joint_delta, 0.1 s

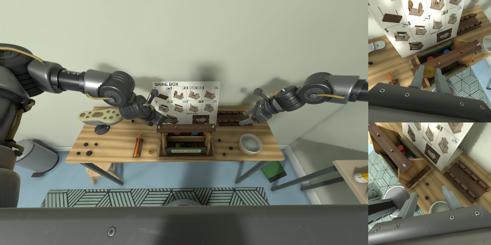R joints 102 57 -125 107 -35 5 -101, 535 -308 1045, 25 43 -87, 87 -50 0, 62. L joints 95 28 -108 122 -54 -31 -41, 515 97 1065, 43 -31 -85, -60 -80 0, 27. Torso joints 872. Base. Camera 124 0 1564, 60 -1 -80, -1 -100 0

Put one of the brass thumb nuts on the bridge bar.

L512457524457520568414474 B500500500
